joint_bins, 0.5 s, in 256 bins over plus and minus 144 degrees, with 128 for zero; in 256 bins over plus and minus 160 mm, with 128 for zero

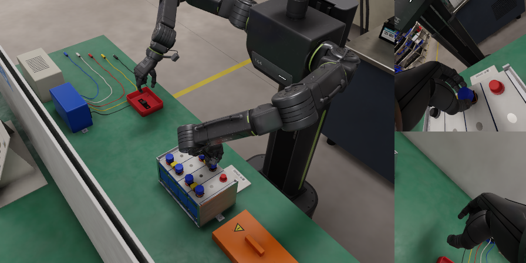R joints 113 77 -121 129 -124 59 -118, 467 -285 217, 0 0 -100, 100 1 0, 22, tips 12 15 105, 13 63 105, 5 36 62, -8 34 55, -18 33 50. L joints 103 19 -129 78 144 -80 -128, 461 102 156, 0 1 -100, 97 25 1, 20, tips 13 -23 104, 21 -56 105, 5 -55 105, -8 -36 47, -18 -35 43. Torso joints 710. Base. Camera 959 684 1055, -42 -57 -71, -80 60 0

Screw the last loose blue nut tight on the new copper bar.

128 128 128 128 128 128 128 71 128 128 128 128 128 128 128 128 128 128 128 128 128 128 128 127 143 134 142 124 150 164 87 128 141 131 129 120 129 128 121 130 128 128 128 128 128 128 128 128 128 128
